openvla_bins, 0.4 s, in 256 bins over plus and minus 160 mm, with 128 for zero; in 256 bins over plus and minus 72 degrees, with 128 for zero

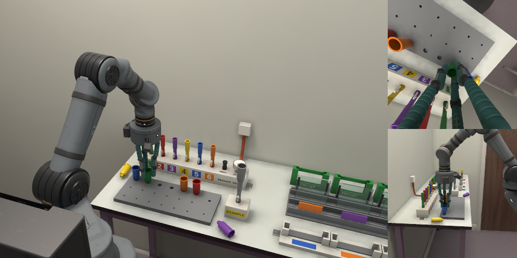R -161 151 1257, -3 87 50, -60 38 -70, 25. Base. Camera 1641, 2 -87 -50

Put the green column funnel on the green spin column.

128 116 121 128 127 128 27 128 128 128
